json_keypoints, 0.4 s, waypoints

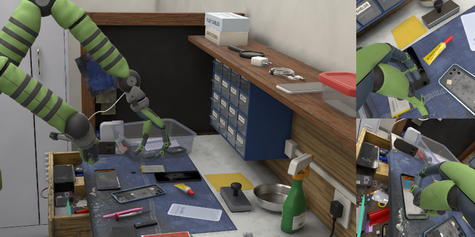R 350 432 74, -6 16 -99, -34 93 17, 0, tips 35 91 109, 30 119 143, 5 30 68. L 442 614 107, -8 -21 -97, -76 -62 20, 56, tips 15 -6 146, 23 -77 144, 6 -76 144. Camera 1388 -748 759, -49 81 -30, 85 53 3
{"right": {"points": [356.5, 413.4, 192.0, 353.0, 423.2, 72.0, 346.2, 441.7, 75.4], "thumb": [34.9, 91.4, 108.5], "index": [29.8, 118.6, 143.4], "middle": [5.4, 30.2, 68.0]}, "left": {"points": [452.3, 639.7, 224.3, 413.9, 590.6, 115.0, 471.1, 637.8, 99.9], "thumb": [14.9, -5.8, 145.7], "index": [22.9, -76.6, 143.6], "middle": [6.1, -76.5, 143.6]}}

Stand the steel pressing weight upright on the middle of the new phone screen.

{"right": {"points": [375.9, 332.6, 225.8, 374.0, 342.3, 105.8, 370.3, 361.7, 109.1], "thumb": [34.8, 91.4, 108.5], "index": [29.7, 118.6, 143.4], "middle": [5.5, 30.3, 67.7]}, "left": {"points": [541.9, 641.3, 231.8, 513.1, 619.8, 111.2, 587.2, 635.4, 114.6], "thumb": [15.4, -5.5, 145.5], "index": [22.9, -76.6, 143.5], "middle": [6.0, -76.9, 143.5]}}
